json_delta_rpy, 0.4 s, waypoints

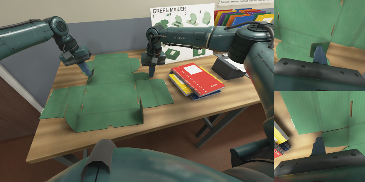R 565 -214 12, 0 0 -100, 9 100 0, 0. L 592 97 61, -3 -25 -97, 12 96 -25, 0. Base. Head -14 46. Camera 107 -20 396, 67 -17 -72, -24 -97 0

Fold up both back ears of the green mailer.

{"right": {"position": {"x": 0.3, "y": 5.0, "z": -0.5}, "rotation": {"roll": 0.2, "pitch": 0.3, "yaw": 0.1}}, "left": {"position": {"x": -2.5, "y": -25.3, "z": -42.2}, "rotation": {"roll": -3.8, "pitch": 0.2, "yaw": -0.1}}, "base": {"forward": 0.1, "left": 0.3, "turn_left": 0.0}, "head": {"pan": 0.1, "tilt": -0.1}}
